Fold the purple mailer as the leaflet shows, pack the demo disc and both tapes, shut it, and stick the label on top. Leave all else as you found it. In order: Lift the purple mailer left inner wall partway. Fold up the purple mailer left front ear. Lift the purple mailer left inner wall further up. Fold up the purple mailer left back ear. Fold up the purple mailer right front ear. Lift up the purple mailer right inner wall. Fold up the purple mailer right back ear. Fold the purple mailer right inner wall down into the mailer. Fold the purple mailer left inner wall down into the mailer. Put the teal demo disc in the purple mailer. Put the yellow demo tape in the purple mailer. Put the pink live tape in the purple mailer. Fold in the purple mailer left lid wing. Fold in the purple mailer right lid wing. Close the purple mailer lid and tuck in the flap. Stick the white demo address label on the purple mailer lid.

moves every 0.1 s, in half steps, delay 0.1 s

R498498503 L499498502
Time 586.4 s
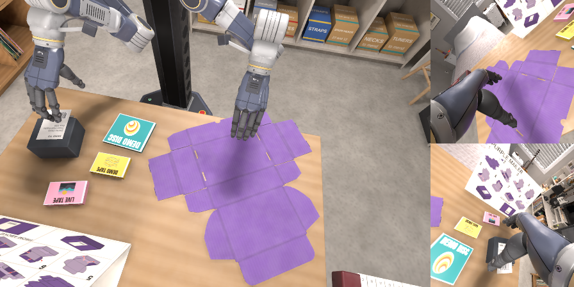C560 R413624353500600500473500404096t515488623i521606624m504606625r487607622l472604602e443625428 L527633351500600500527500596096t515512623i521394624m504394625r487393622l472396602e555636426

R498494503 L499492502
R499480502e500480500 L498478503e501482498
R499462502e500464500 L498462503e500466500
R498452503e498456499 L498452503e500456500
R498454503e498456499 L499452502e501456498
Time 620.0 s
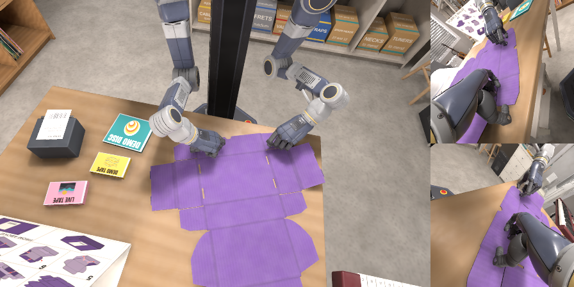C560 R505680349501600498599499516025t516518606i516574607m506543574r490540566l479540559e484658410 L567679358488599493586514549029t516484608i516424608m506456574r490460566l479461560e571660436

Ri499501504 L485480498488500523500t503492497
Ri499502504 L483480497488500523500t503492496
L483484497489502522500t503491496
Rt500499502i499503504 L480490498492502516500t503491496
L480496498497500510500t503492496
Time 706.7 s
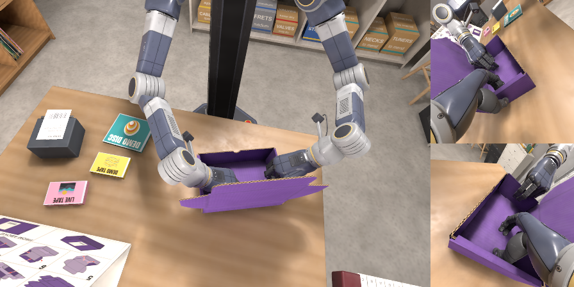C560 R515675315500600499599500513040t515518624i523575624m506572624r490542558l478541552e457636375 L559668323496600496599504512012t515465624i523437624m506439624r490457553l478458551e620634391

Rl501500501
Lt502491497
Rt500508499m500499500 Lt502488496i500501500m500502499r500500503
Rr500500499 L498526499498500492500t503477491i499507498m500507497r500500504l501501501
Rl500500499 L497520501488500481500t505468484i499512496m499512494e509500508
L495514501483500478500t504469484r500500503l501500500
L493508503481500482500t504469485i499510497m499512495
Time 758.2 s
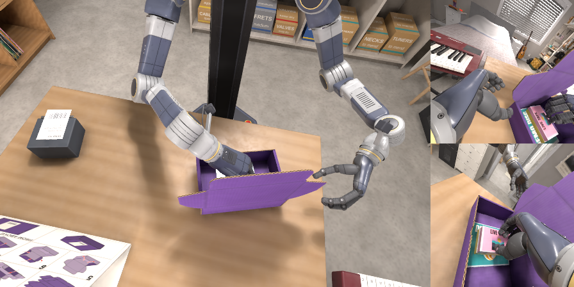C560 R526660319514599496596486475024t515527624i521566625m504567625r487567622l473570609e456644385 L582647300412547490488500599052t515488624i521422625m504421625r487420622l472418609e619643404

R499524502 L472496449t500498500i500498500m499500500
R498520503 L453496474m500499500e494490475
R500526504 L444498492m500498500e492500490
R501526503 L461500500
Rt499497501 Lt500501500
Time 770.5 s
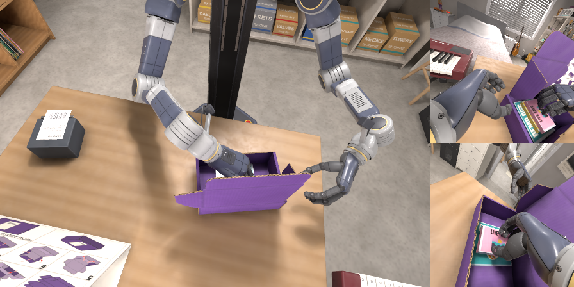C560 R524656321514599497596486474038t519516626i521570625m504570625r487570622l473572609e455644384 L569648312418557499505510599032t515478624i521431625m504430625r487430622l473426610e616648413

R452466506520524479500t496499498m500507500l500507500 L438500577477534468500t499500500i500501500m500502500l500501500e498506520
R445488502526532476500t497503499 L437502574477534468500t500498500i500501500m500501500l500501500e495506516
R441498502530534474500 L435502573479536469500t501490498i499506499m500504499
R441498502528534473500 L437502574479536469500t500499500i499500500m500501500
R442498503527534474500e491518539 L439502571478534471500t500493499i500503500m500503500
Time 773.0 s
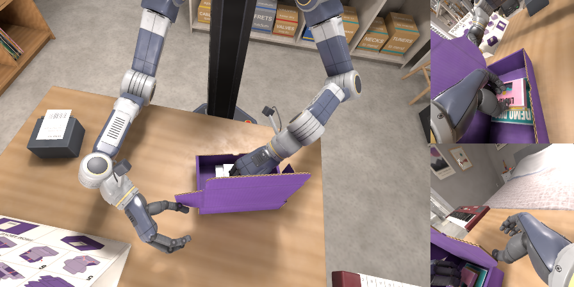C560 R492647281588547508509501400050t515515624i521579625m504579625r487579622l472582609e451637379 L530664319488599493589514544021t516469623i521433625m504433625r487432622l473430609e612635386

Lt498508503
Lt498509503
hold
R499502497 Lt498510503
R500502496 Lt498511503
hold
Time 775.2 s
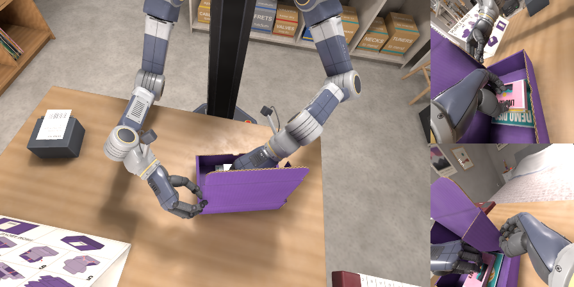C560 R502647298588547507507500400000t514549617i520563623m504565623r487568622l472570609e456650394 L529663319489599493589513544025t515473624i521433625m504433625r487432622l473430609e611635385

R536502498t504512495m501493499l500494500
R530502497t504513494i500486496m500491498r500495500l500495500
R527502498t505514493i500485495m500490497r500496500l500496500 Lt501510502
R526502499t505515493 Lt502509502
R528502500r500497500l501498500 Lt503507502
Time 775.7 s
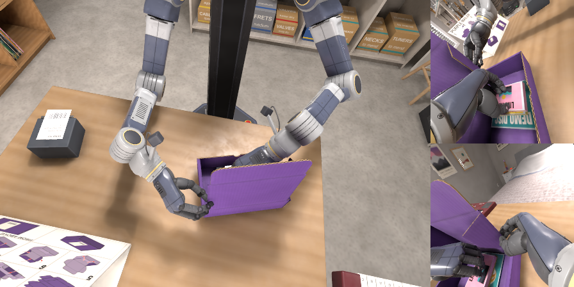C560 R506646297588547506507500400000t514549618i520562624m504564624r487561622l472563609e456649393 L529663319489599493589513544029t511477625i521433625m504433625r487432622l473430609e612635385

R527502498t505516492m500490497l501498500 Lt504506502
R523502497 Lt505504501
R523504500i500484495 Lt506504501
Lt507503501
Lt507502501
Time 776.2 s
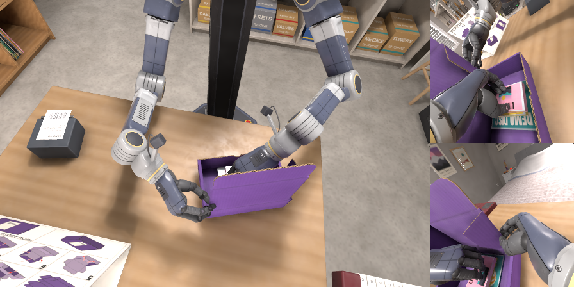C560 R507646295588547506507500400000t514549618i520561624m503563624r487559622l473561609e457649392 L530663319490599493589512544029t512477625i521433625m504433625r487432622l473430609e612635385

Lt508501501
Lt508500501
Lt509500501
Lt509499501
Lt509498501
Lt509498501
Lt509497501
R521504503t503509496i500492498m501495498 Lt509497501
Rt500499500i500499500m500499500 Lt510497500
Rt500498500i500501500m500501500r500502500l500502500 Lt510497500
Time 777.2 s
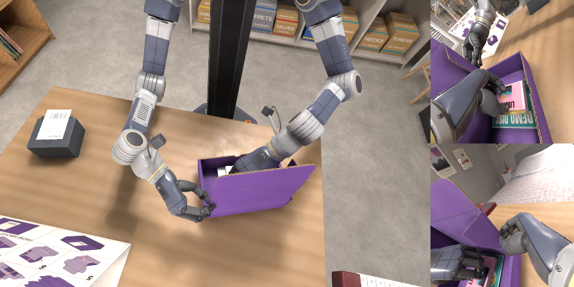C560 R507646295588547506507500400000t513549618i520562625m504563625r487559622l473561609e457649392 L530663318490599493589512544027t514475625i521433625m504433625r487432622l473430609e612635385

R520504502t500497501i500502500m500502500r500503500l500503500 Lt510496500
R515504502t501496501i500503500m500503500r500505500l500505500
R512504503m500503500
R508504502t502485503i500508500m500508500r500513501l500510500
R502504504t503474505i500513500m500511500r500514501l500511500 Lt509496500
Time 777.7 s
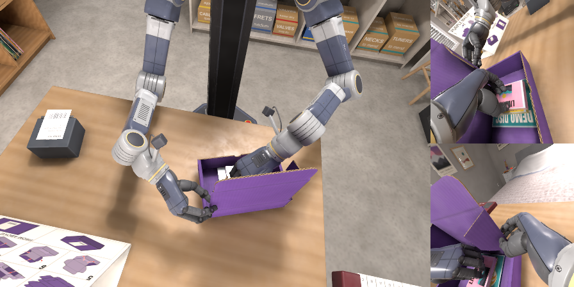C560 R507646295588547507508500400008t512544619i520567625m503568625r487562621l473566609e457649391 L531663318490599493589513544026t515474625i521433625m504433625r487432622l473430609e612635385

R497504505t504470504i501514499m500508500r501515501l500510500
R490502506t504474502i501505500m501502500r501507500 Lt509497500
R483500506t503478500i501503500m501503500r500505500l500506500
R479500504t502487500i500499501m500502500
R474502501t499500500 Lt507501501
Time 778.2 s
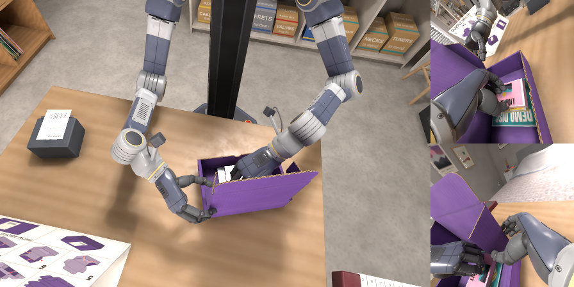C560 R505647297588547508509500400059t517505624i521580625m504578625r488579622l473580610e456649393 L531663318489599493589513544021t517469624i521433625m504433625r487432622l473430609e612635385

R470502499t498510501 Lt505503501
R458500496t498511501 Lt504506502
R442500496 Lt502509503
R430500493e472486493 Lt500512503
R428502492 Lt498514504
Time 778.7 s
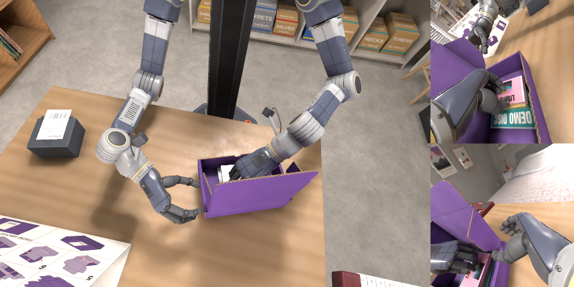C560 R494647297588547508509500400051t515513625i521579626m504579625r487580622l473582610e452647392 L530664319488599493589514544015t522463622i521433625m504433625r487432622l473430609e612636386

R443500494 Lt497516504
R469500498 Lt496518504
R488502500 Lt495519504
Lt494521504
R500500500 Lt493522504
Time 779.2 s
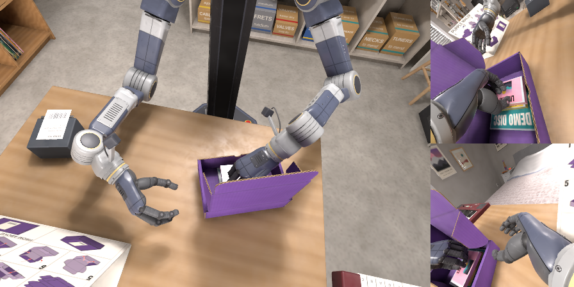C560 R483647296588547508509500400050t515514625i521579626m504579625r487580622l473582610e449646391 L529664319487599493589514544016t520464622i521433625m504433625r487432622l473430609e612636386

Lt492524503
R501500498 Lt492525503
R516492493500496500500 Lt492526503
R543478483500490500500 Lt491526503
R560474485500488500500 Lt491527502
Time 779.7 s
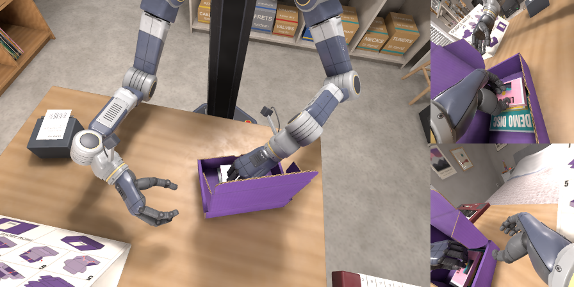C560 R485645295588547510511500401050t515514625i521579626m504579625r487580622l473582610e449644388 L529664319487599493588515544019t518467623i521433625m504433625r487432622l473430609e611636386

R565484497500492500500 Lt491528502
R563494507 Lt491528502
R559498514 Lt490529502
R557500513t500504500i500496500m500496500r500496500l500497500 Lt490529502
R560500508 Lt490530502
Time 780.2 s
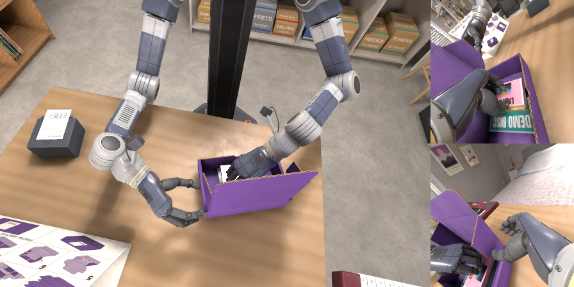C560 R501642296587547514515500401050t515514625i521579626m504579625r487580622l473582610e454646388 L528664319487599493588515544020t517468623i521433625m504433625r487432622l473430609e611636386

R558500497t500505500i500494500m500495500r500495500l500497500 Lt490531502
R550500486t500505500i500494500m500495501r500495500l500497500
R535502484t500505500i500494500r500495500l500497500e502490485 Lt491530501
R518502490t501499500i500494500m500495500r500494500l500497500 Lt492529500
R505500496500500500500i500494500m500494500r500494500l500497500 Lt494527500
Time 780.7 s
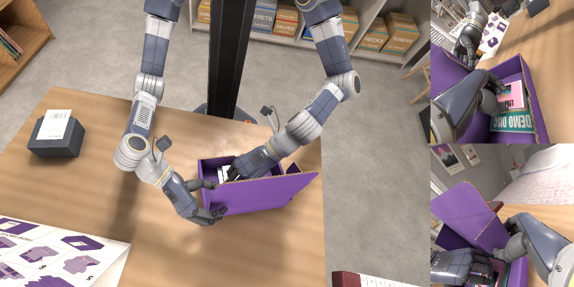C560 R513642294587547514516500401036t514519625i521570626m504571626r487572622l473576610e456645385 L529663319487599493588515544025t512473624i521433625m504433625r487432622l473430609e611635385

R503500499i500494500m500494500r500494500l500497500 Lt495526500
Ri500494500m500494500r500494500l500496500 Lt496525500
Ri500494500m500494500r500494500l500496500 Lt497524501
R504500498i500494500m500494500r500494500l500496500 Lt498523501
Ri500494500m500494500r500494500l500495500 Lt498523502
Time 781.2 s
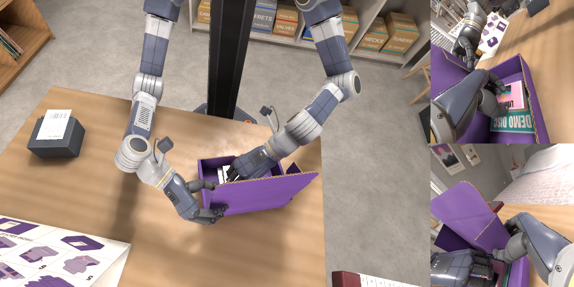C560 R513642294587546514516500401030t514516625i521561626m504562626r487562622l472571610e456645385 L528663319488599493589514544027t512475623i521433625m504433625r487432622l473430609e611635385

Ri500493500m500494500r500494500l500495500 Lt499522502
Ri500498499m500494499r500494500l500494500
Rt501506500i500497499m500498499r500493500l500493500 Lt499521502
R503502499t502521497i500492497m501497498r500497499l500487500 Lt499521502
Rt503534491i499485494m501494496r501495498 Lt500521502
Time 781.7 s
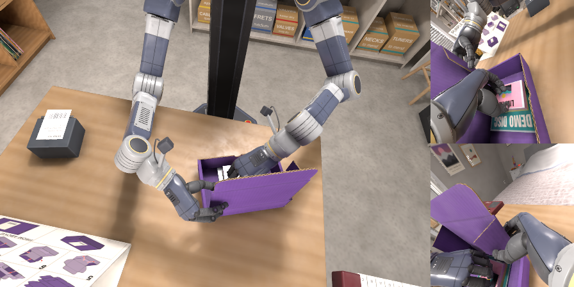C560 R513642293587547514516500401025t514516625i521556626m504556625r487554623l472561610e456644385 L529663319488599493589514544026t514474624i521433625m504433625r487432622l473430609e611635385

Rt504538486i499480490m501491495r501493497 Lt500521502
Rt503526490i499482491m500492496r501492496
Rt502524491i499479491m500490497r501492496l501497499 Lt500521501
R500500500t503524490i500478491m501489497
Rt503526489i499478490m501489496r502493497 Lt500520501
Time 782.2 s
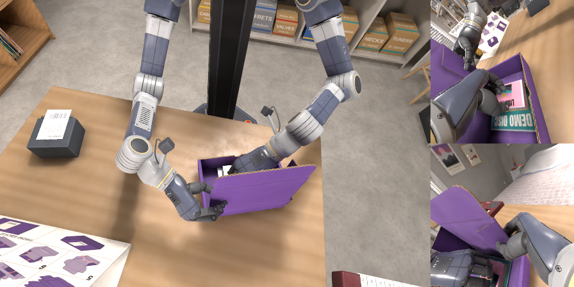C560 R514642293587546514516500401002t515533622i520549624m504550624r487551621l472552609e456644385 L529663319488599493589514544025t514473624i521433625m504433625r487432622l473430609e611635385

Rt503529488i498478489m501489495 Lt500520502
hold
Lt500519503
hold
Lt501518503
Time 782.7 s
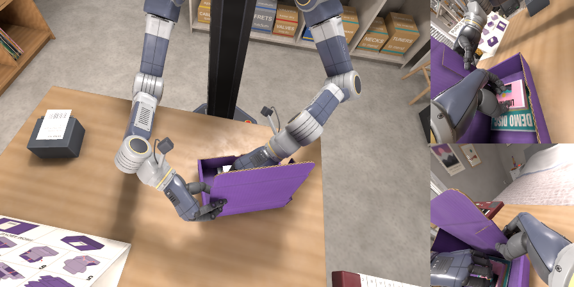C560 R513642293587546514516500401001t515531623i521547624m504548624r488549621l473550609e456644385 L529663319488599493589514544025t515473624i521433625m504433625r487432622l473430609e612635385

L508532502
L513532498
L515530498
Rt502525491i498484492m501492496r500497499l501499500 L518528497
Rt501510498i499494498m500497499r500499499 L519528495t496521502
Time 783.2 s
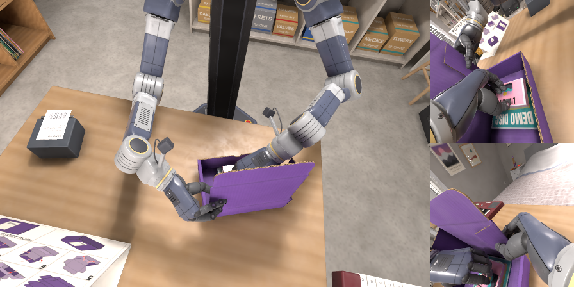C560 R513642293587546514516500401002t515531623i521547624m504548625r488550621l473550609e456644385 L531663318488599493589514544022t520470624i521433625m504433625r487432622l473430609e612635385

Rt500499500i500501500m500501500r500501500l500501500 L519526495t494522502
Rt500498500i500502501m500502500r500502500l500502500 L518526497t491523502
Rt500497499i500504501m500503499r500503500l500503500 Lt489523502
Rt500497500i500505501m500504500r500504500l500505500 Lt488522501
Rt500491500i501521501m500514500r500510500l499513500 Lt490514501
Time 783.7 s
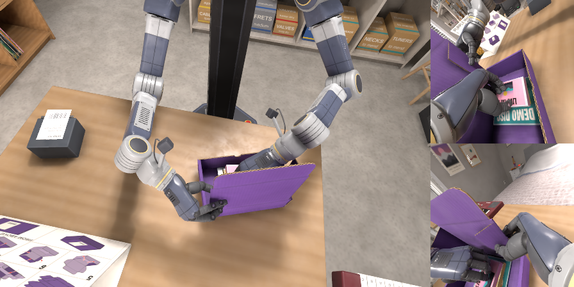C560 R513642293587547514516500401010t514526623i521550625m504553625r488553621l473554609e456644385 L533663317488599493588514545028t518477625i521435625m504433625r487432622l473430609e612635386

Rt501484500i501528498m500517500r500514500l499520500 Lt496494499i500501500m500502500
Rt501485500i500522498r500517501l500517500 Lt500482496i500504499m500504499
Rt501489500i500509498m500510500r500511501 Lt502475493i500507498m500505498
Rt501491500i500503501m500509501r500510500l500508500 Lt501480495
R491500507r500506500l500506500 Lt501491499i500503500m500501500
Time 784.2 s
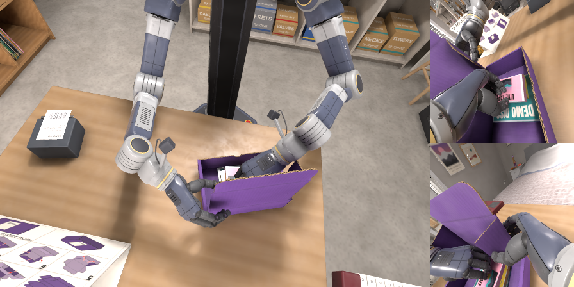C560 R514642293587547514516500401052t515507624i521576625m504573625r488573622l472575609e456645385 L534665317488599493589514544003t516457619i521441623m504438623r487432622l473430609e613635386

R481500516t501495500i500503500m500506500r500507500l500507500 Lt500503502i500499501m500498501
R463502520m500504500 Lt499508504i500496502m500496502
R449502516500498500500t500500501i500502500 Lt499511504i500495502
R439502505t499505501 L501514503t499512504i500494502m500496501
R431500494t499507501 Lt499514504i500494502m500497501
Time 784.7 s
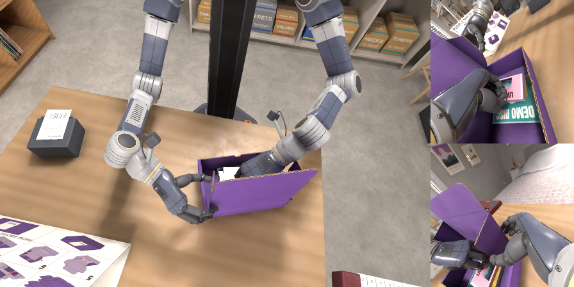C560 R503643297587547515517500401061t515503624i521579625m504579625r488580622l472582609e453646388 L533665316487599493589515544002t517456620i520441623m504437624r487432622l473430609e612636386

R432500489t500508500 Lt499514504i500494502m500497501
R439500489t500508500 Lt499514505i500494502
R459500494
R480498498 Lt499514505
R496500500
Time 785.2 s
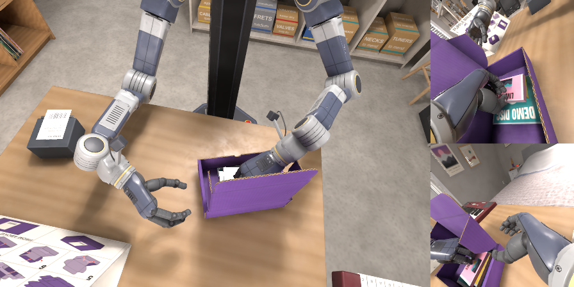C560 R489643294587546515517500401051t515514625i521579625m504579625r488580622l472582609e449643386 L533665316487599493589515544007t517457620i520437625m504434625r487432622l473430609e612636386

Lt498515504
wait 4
R503500502
hold
hold
hold
R516468500487506518500t500493500i500508500m500508500r500508500l500508500 L504500505t499511504i501500500m500503500r500509500l500509500e507494497
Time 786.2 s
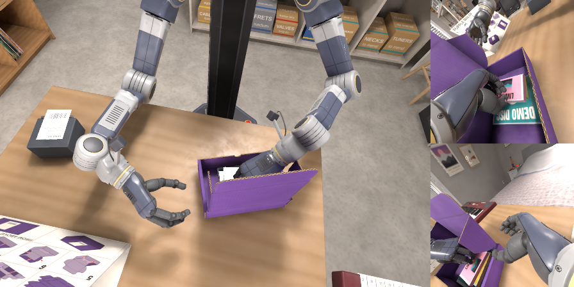C560 R490643294587547515517500401050t515514625i521579625m504579625r488580622l472582609e449643386 L533665316487599493588515544008t516458620i520437625m504434625r487432622l473430609e612636386

R533438499472514535500t500484500i500516500m500516500r500516500l501511498 L501486505500500500500t499506503i500503500m500505500e508492495
R541428501466516541500t500479500i500519501m500523500r500521500l501515495 L497484510496498507500t500496499i500507498m500506499
R540432503466516541500t500481498i500518498m500519499r500519500l500511495 L493486512495498513500t501486495i500509497m500506498
R538434502467514539500m500511499 L488492512492498516500t501487496i500507498m500505499r500502500l500502500
R530450501474512531500l499507497 L490496508492496514500t499507504i500498503m500502502r500505500l500504500
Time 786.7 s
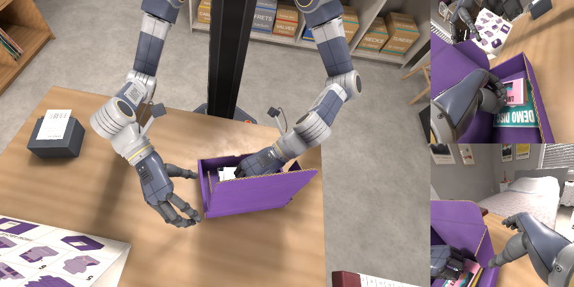C560 R499626293565575487507476403096t515490624i521601626m504605625r488606622l473599605e450643386 L531662318480597489587523545000t516455620i521444623m504442623r487442622l473440609e613638390

R515476502486506515500l499506497 L495498504t499509505i500497503m500501502r500505500l500504500
Rt500499500 Lt499506503i500501501m500503501r500506500l500504500
Lt500498501i500505500m500505500l500504500
R499498502500500500500 Lt500496500i500506500m500505500
R501496503499500502500 L501498503t500496500i500505500m500504500l500502500
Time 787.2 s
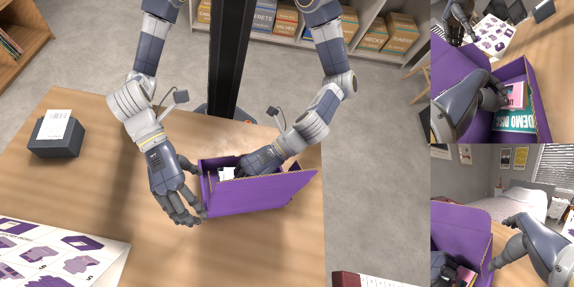C560 R500624293560578480507471405096t515488623i521601626m504606625r488607622l472604602e450642385 L530662318477596487585526545000t515460624i521446626m504447626r487449622l472446609e613640392

R502492504495502504500 L500496504499500502500t500496499i500503499m500502499
R510484503491506511500 L497496505499500506500t501488496i500507497m500504498
R524466503481510524500 L492496509496498511500t502481492i499510495m500505497
R534450502471514536500 L489500510493496512500t502486495i499508497m500504499
R541442501466516541500 L493510508495498509500t501496499i499503499m500501500
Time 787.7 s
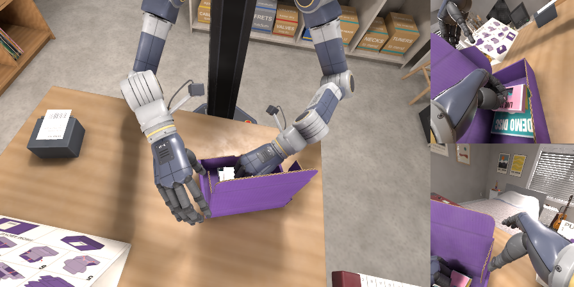C560 R504617292544583465506459409096t515488623i521601626m504606625r488607622l472604602e451641382 L529661319471594484583533545000t514455623i521448625m504450624r487449622l472447609e612643396

R541442501466516541500 L497516505497500505500t501500500i500502500
R539444500467514539500 L499522502
R539456498472514535500 L499522502
R540494496482510522500 Lt500498499
R541532494491504511500 Lt501492497i500508497m501503499
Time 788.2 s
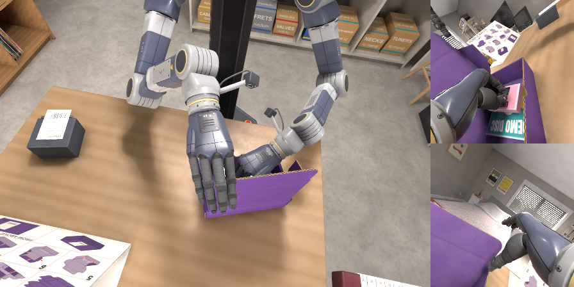C560 R514606291511579440511439421096t515488623i521601626m504606625r488607622l472604602e458635374 L528664320468593482582536545000t515455623i521446626m504449625r487449622l472447609e611645398

R537552492e513518513 Lt502486493i499511495m501505497
R535556493 Lt502486493i499511495
R527554493496500500500
R521546496488500497500 Li498511496m500505498
R509530505477500496500 Lt502487495
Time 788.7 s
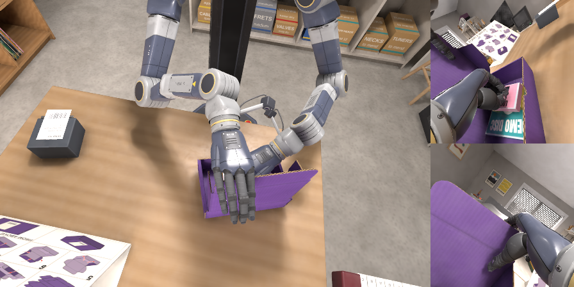C560 R522619288510576436512435425096t515488623i521601626m504606625r488607622l472604602e462642380 L528664320468593482582536545000t515453621i522447626m504450624r487449622l472447609e611645398

R499516513471500494500 Lt502486495i498512495
R494508518466500494500
R496512519464500495500i500506498 L499510502
R496518519464500495500i500506498
R496528519468500495500i500505498
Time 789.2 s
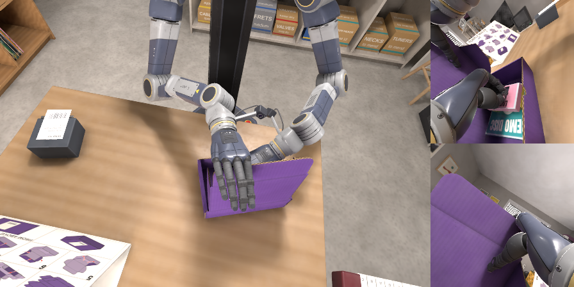C560 R522620293513551415508414449096t515486623i521606624m504606625r488607622l472605602e464654398 L528664320468593482582536545000t514452622i521446626m504450625r487449622l472447609e611645399

R497540517477500496500i500502499
R498546515488500497500t500504502i500498501m500498501r500494500
R494532515503502499500t500508503i500495502m500497501
R491492518513502501500
R489460519522502502500t500507502i500495502m500496500r500496500
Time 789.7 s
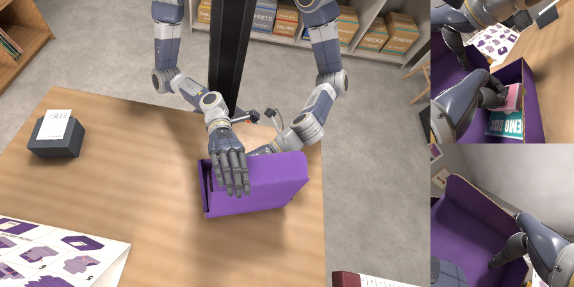C560 R521624298514547413507412453094t515494625i521603625m504604626r488601622l472605602e466658409 L528664320468593482582536545000t514452622i521446626m504450625r487449622l472447609e611645398

R490444517528500503500t500504501i500495501m500496500r500496500e476474432
R492438516532500505500t500504501i500496501m500496500
R495434509541500506500t500505501i500497501m500497500
R500430500549498508500t500506501i500497501m500497500
R501430494553498508500t500496499i500500499m500501500l500495503
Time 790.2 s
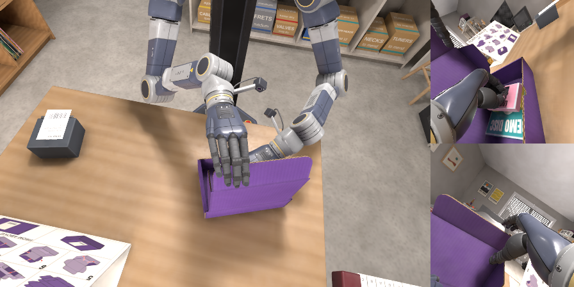C560 R519608301510575434511433426081t515501626i521597627m504598626r488597622l472605602e462644382 L528664320468593482582536545000t514452622i521446626m504450625r487449622l472447609e611645398

R503434490555500510500t500499500i500500499m500499500r500498500l500492504
R506444478555500510500t500494498i500503498m500497499l500498501
R506460462553500508500t500499498i500498499r500496500l500498501
R508486444547500507500i500496500m500495500l500498501
R509508431544500505500t500502499i500495500
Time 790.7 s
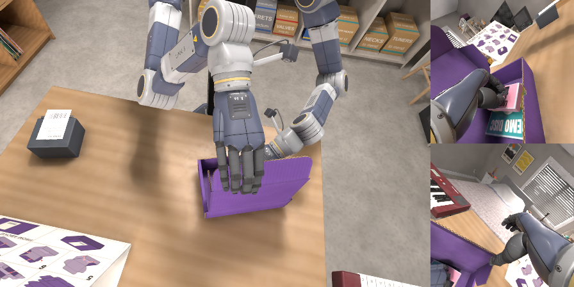C560 R521597294503598478516478404082t515498624i521595625m504594625r488593622l472598606e473613358 L528664320468593482582536545000t514452622i521446626m504450625r487449622l472447609e611645399

R507514441533500503500t500502500i500498500m500499500l501497501
R503508472t500511501i500494500m500497500l501497501
R499502495500502500500t500502500i500499500m501500500l500501500
R496500500497502501500t500501500m500499500l500499501
Rt500497500l500498501
